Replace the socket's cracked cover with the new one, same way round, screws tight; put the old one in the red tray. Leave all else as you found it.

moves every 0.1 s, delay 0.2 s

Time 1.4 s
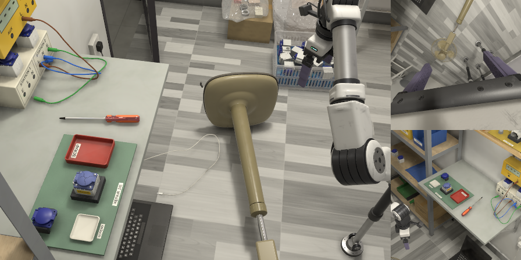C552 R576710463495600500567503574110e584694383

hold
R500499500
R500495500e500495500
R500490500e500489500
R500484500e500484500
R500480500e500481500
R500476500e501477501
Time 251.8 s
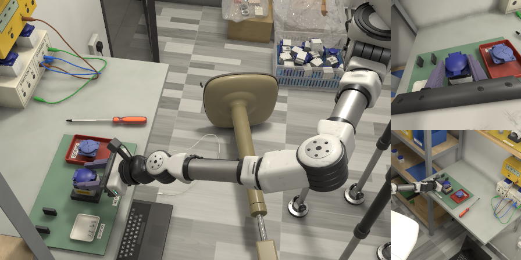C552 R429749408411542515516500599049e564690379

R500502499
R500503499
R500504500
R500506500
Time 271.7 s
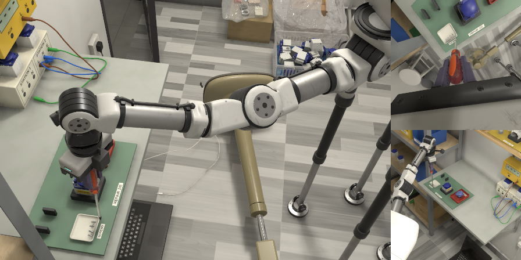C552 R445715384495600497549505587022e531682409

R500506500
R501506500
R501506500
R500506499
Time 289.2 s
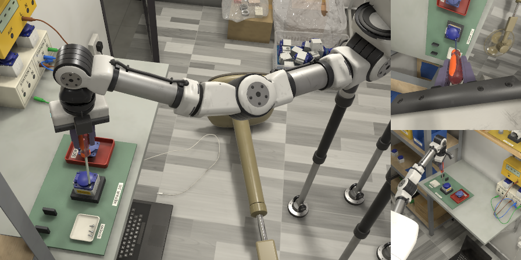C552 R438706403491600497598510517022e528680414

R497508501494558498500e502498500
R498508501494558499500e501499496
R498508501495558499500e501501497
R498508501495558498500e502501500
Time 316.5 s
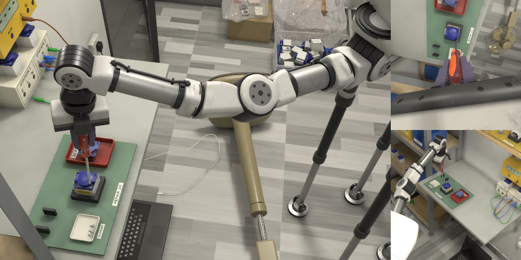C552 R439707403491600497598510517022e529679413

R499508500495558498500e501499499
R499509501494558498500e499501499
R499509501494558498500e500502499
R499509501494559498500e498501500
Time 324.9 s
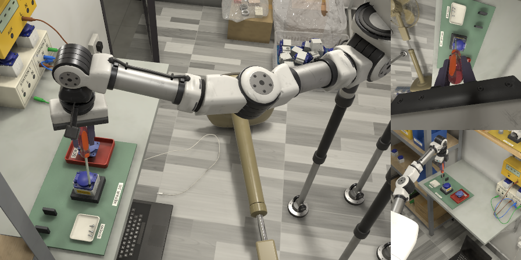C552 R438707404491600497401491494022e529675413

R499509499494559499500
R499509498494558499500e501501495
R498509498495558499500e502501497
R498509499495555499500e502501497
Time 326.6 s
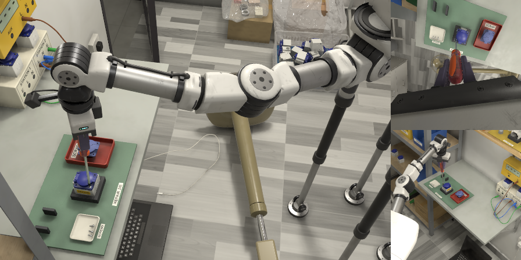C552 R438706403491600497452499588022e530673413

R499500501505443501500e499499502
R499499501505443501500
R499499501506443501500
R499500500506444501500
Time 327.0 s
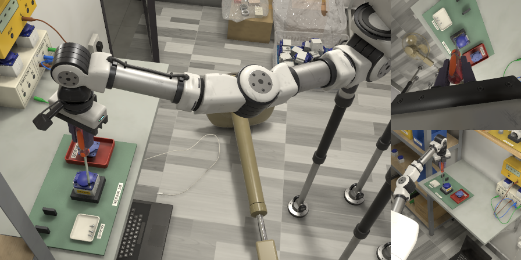C552 R438706404492600497407493536022e529674414

R499500500506443500500
R500500500505443500500e500498503
R500500500505443501500
R500499498505443501500
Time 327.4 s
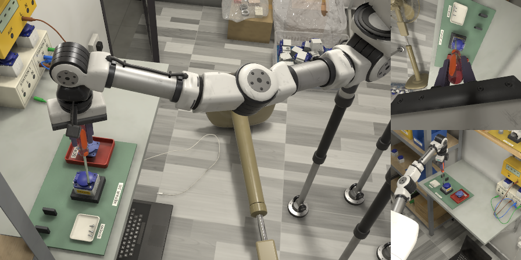C552 R437706404492600497410491457022e528674415

R500500498506443501500
R499500499506443501500
R500500500506443501500
R500500499506443501500
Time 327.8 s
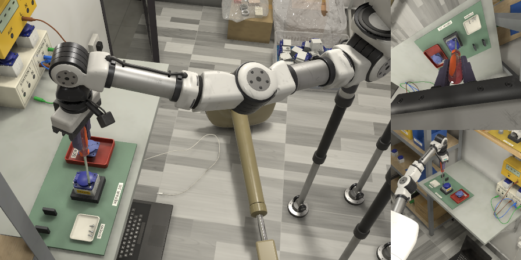C552 R437706403492600497480495402022e528675416

R500500499505444501500e502499498
R500500499505444501500
R501499499506443501500
R502500499506443501500
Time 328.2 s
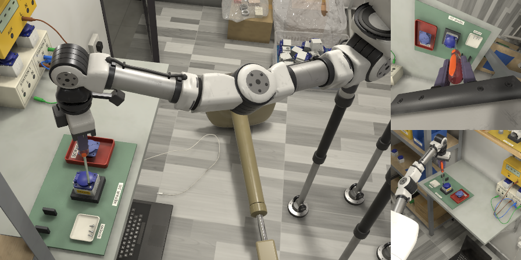C552 R437706403491600497556502418022e528675415

R502500499506443501500
R501500500506443501500
R501500500506443501500
R501500500505447500500e502501499
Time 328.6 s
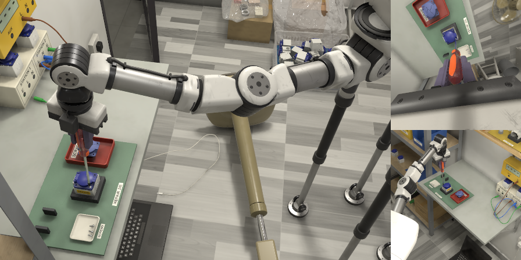C552 R438706403491600497596508475022e528676415

R501500500503466500500
R501500500501486500500
hold
hold
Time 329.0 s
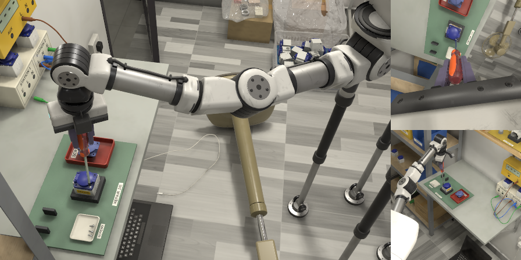C552 R438706403492600497589509544022e528677414

hold
R500501500
R500504499
R500507499
R499508500
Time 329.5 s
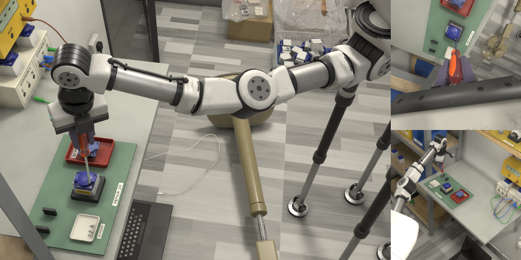C552 R438706403492600497589509544022e528677414

R499510500500502500500
R498510499499514500500
R498510499497528499500
R497510500496537499500
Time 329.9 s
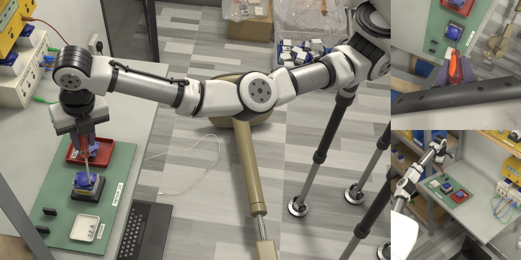C552 R438707403491600497590510543022e529678413

R497510500496537499500
R497510500498525499500
R498510500499513499500
R498510500500506499500
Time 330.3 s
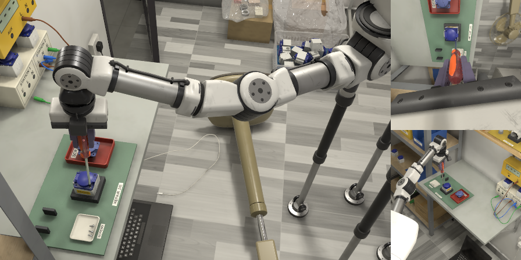C552 R438707403491600497600509501022e529678413

R498510499500505500500
R498510499500504500500
R498510500500504499500
R498510500500504499500
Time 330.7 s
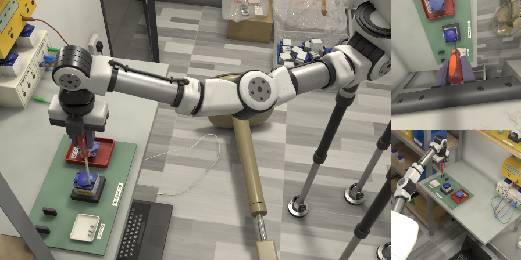C552 R438707403491600497599509489022e528678413

R498510500500505499500
R498510499500505500500
R498510500500505500500
R498510500500504500500
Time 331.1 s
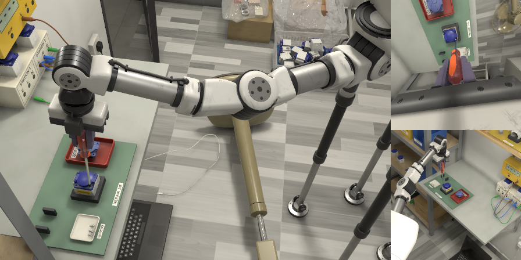C552 R438707403491600497598508484022e528678414

R498510500500505499500
R498510499500507499500
R498510500500510499500
R498510500499511499500
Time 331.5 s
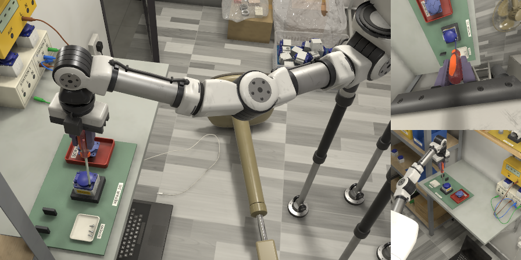C552 R438707403491600496597508478022e528678414

R498510500499512499500e502502499
R498510500499512499500e503501498
R498510499500511499500
R498510500500511499500
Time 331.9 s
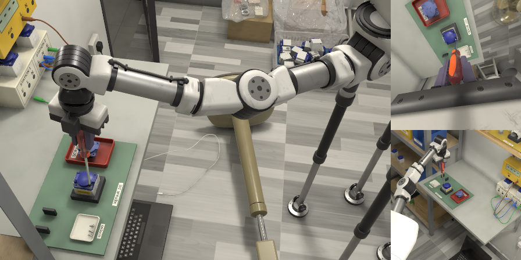C552 R438707403491600496593507463022e529677414

R498510500499512499500
R498510500499512499500
R498510500500511499500
R498510500500511499500
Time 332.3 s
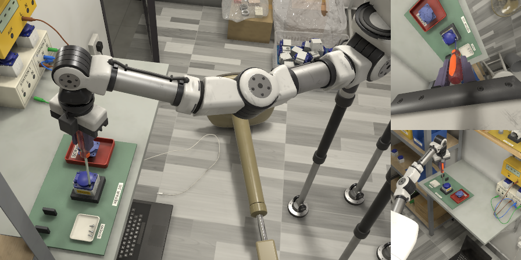C552 R438707403491600496587506451022e529677414

R498510500499512499500
R498510500499512499500
R498510500500512500500
R498510500500511500500
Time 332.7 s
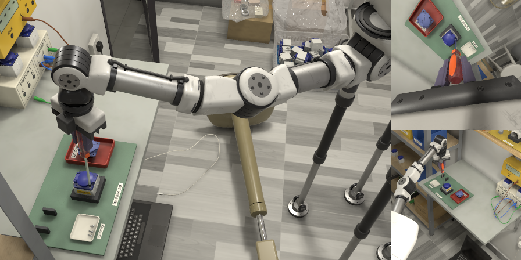C552 R438707403491600497579505439022e528676414

R498510500500511499500
R498510501499512499500
R498510501499512499500
R498510500500512499500
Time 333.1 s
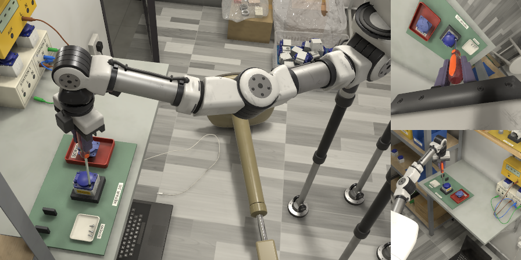C552 R438707403491600497568504426022e528676414

R498510500500512499500
R498510500500512499500
R499510500500511499500
R499510500500511500500
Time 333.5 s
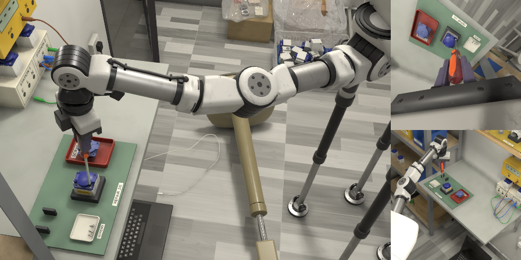C552 R438707403491600496555502417022e528676414

R499510500500512499500
R498510500500512499500
R498510501499512499500
R498510501499512499500
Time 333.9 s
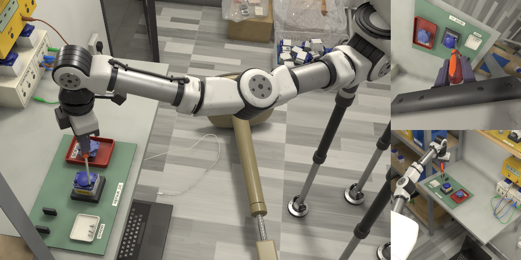C552 R438707403491600497542501409022e529677414

R498510500500512499500
R498510500500511499500
R499510500500511499500
R499510501500512499500
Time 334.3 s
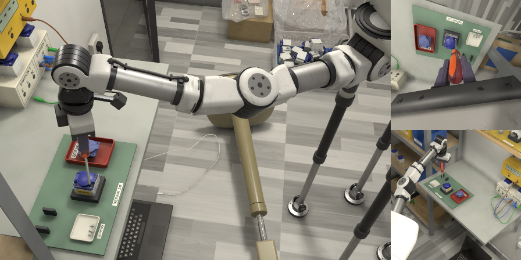C552 R438707403491600497528499404022e528676414

R499510500500512499500
R498510501500512499500
R498510501500512499500
R498510501500512499500
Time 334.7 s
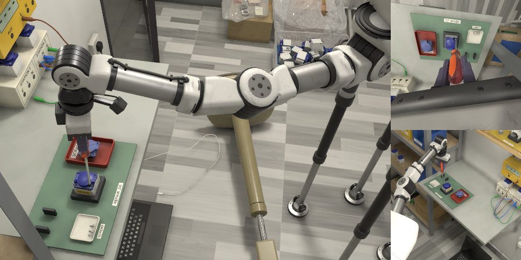C552 R438707403491600497513498401022e529677414

R499510500500511499500
R499510500500511499500e502502497
R499510500500512499500e502501497
R499510501500512499500
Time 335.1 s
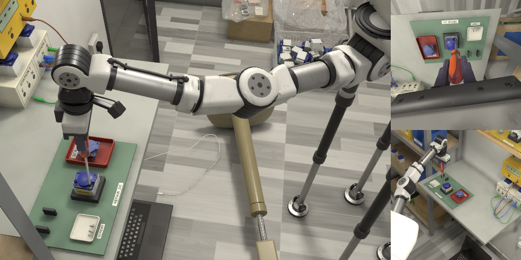C552 R438707403491600496500496400022e529677414

R499502500500500500500
hold
R499502499
R499502500500500500500
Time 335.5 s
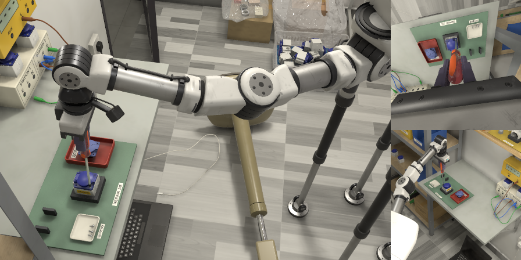C552 R438707403491600497493496400022e529676413

hold
hold
R500499500500498500500
R500494500500495501500
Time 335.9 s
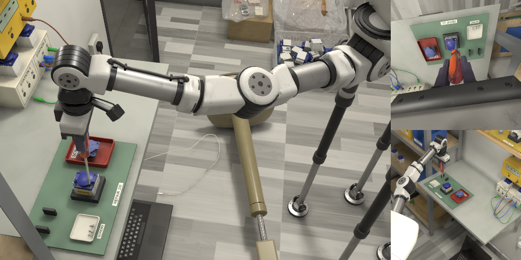C552 R438707403491600497493496400022e529676414

R501489499501484501500
R502487497503471501500
R502490495504461501500
R502496492505455501500
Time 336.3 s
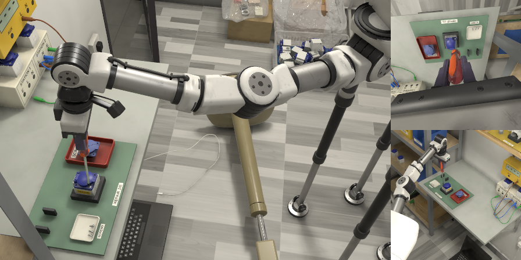C552 R438705403490599496504497400022e529675413

R502500491505452500500
R502502490506451500500
R503504489505451500500
R504508485505451500500e503502495
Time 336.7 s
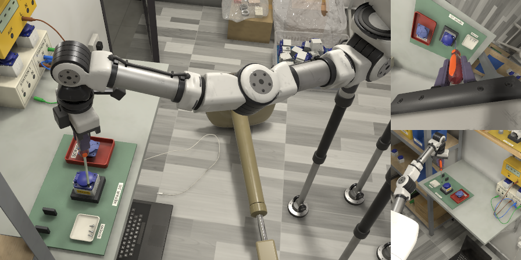C552 R439703400491600496561503420022e529674414

R504511483505451500500e503502494
R504512482505451500500
R505513483504452500500
R505513482504452500500
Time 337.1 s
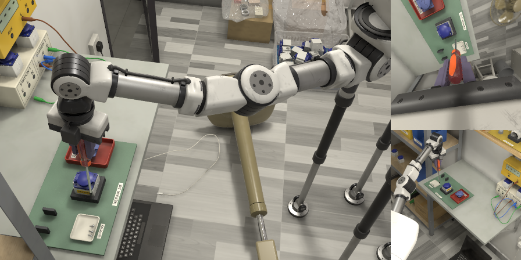C552 R440705394492600497597507479022e529674414

R505512482504452501500
R506512482504454501500
R506511484503463501500
R504509488502475500500
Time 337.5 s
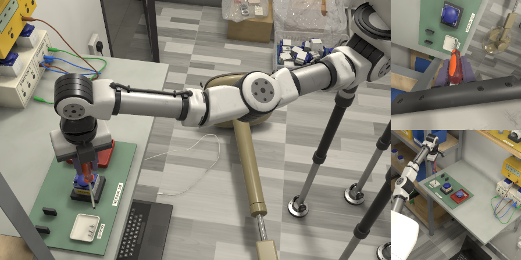C552 R442711387493600497589507546022e530677411

R502506492501486500500
hold
hold
hold
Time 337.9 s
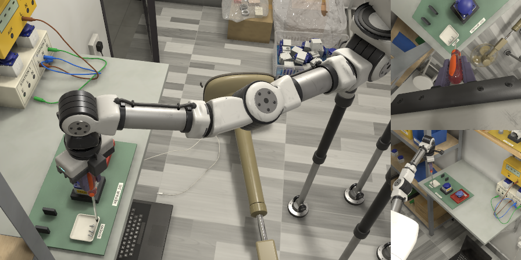C552 R444715382493600497564506577022e531680408

R500503499
R500506498
R499507498
R498505499
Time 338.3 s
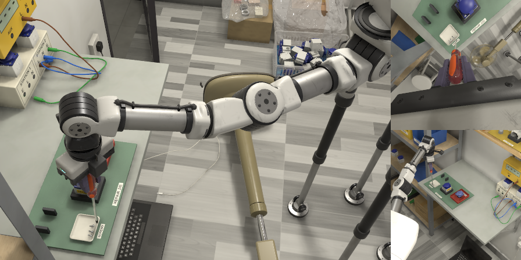C552 R444716381493600497563506577022e532681408

R497502501499500501500
R497500501
R497500501499499501500
R497500501
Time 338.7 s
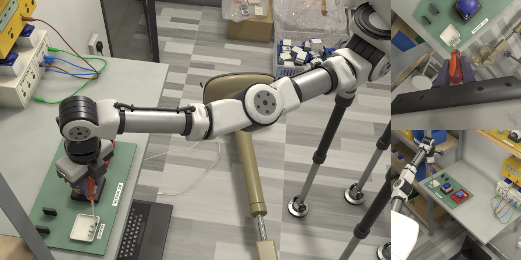C552 R443717381492600496563508577022e531681408

R498498501500500501500
R500496500
R500494500
R499492501499500501500
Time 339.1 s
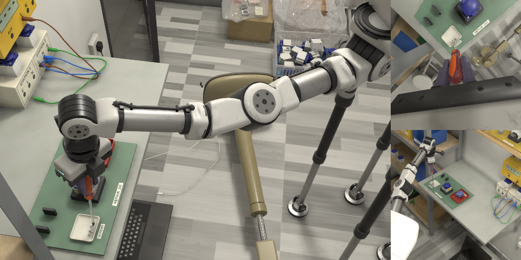C552 R442717382491600496563509577022e531681409

R494491504499500502500
R491492506498500503500
R489494508498500504500
R489497507499500504500
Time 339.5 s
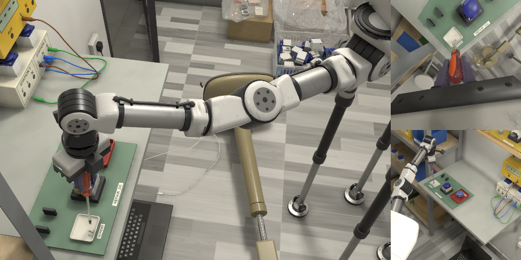C552 R440713383489599495562511577022e530679410

hold
R498499502500500501500
R500499500
hold
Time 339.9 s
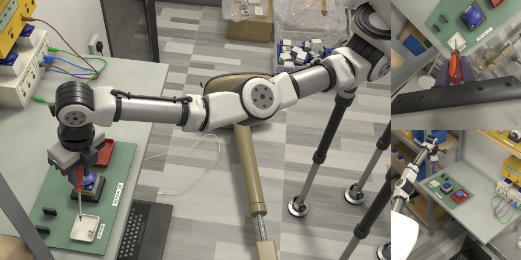C552 R437713385485599494562514577022e530679411

hold
hold
R500492504500498500500e501493501
R500483509501496500500
R499471517501493501500
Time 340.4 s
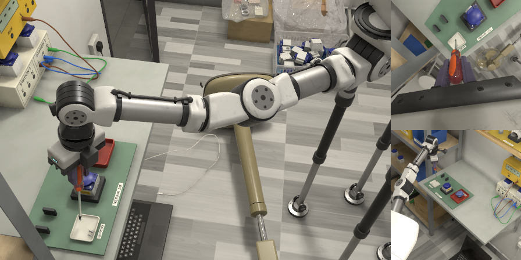C552 R437713385485599494562514577022e530680411

R498466526502490501500
R496472536503488500500
R494484543504487499500
R492496546504486499500
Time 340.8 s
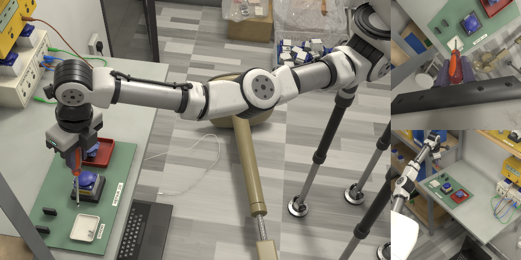C552 R437703391485599493554514583022e529674413

R492502543504487498500
R494506532503491498500
R496507519502494499500
R498505508
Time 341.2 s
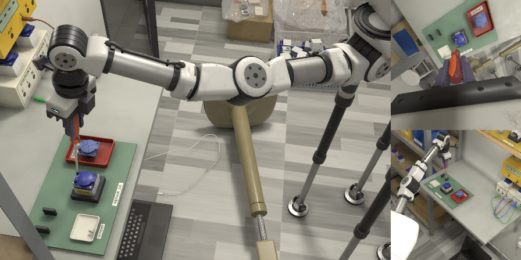C552 R433700411487599496536508593022e525673423

hold
hold
hold
R501502500
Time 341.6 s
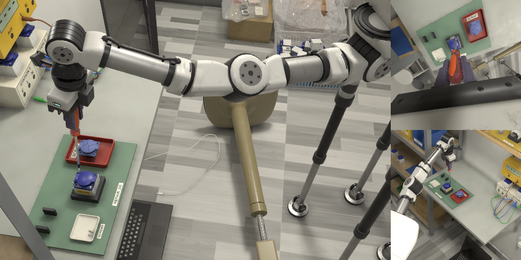C552 R433701414488599497532507594022e525674423

R501504500
R500506501
R500505501
R500506501
